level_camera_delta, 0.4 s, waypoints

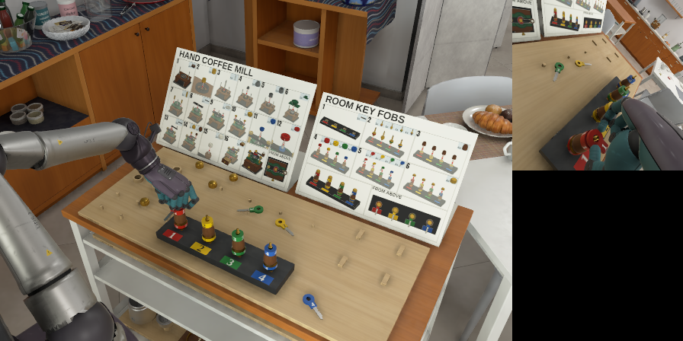R -210 856 952, -3 100 -3, 96 2 -29, 11, tips 17 28 107, 18 64 108, 6 45 63, -10 43 56, -22 42 51. Base. Camera 1783, -1 61 79, 100 1 0

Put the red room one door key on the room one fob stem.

R500506500500500500489t501503498i500495498m500500500r500500500l501499501 B500500500
